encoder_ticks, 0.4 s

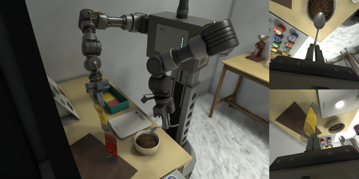R joints 101 21 -116 92 -38 10 92, 599 -56 211, 15 46 -87, -96 29 -1, 1. L joints 114 20 -132 111 -67 13 -86, 479 264 205, -6 26 -96, -98 -20 1, 8. Torso joints 798. Base. Camera 1058 604 808, -61 -58 -54, -70 72 3
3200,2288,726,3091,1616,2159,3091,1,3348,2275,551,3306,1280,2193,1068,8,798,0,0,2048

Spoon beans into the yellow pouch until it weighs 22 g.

3221,2297,713,3216,1633,2174,3004,0,3347,2275,550,3306,1280,2193,1067,0,799,0,0,2048
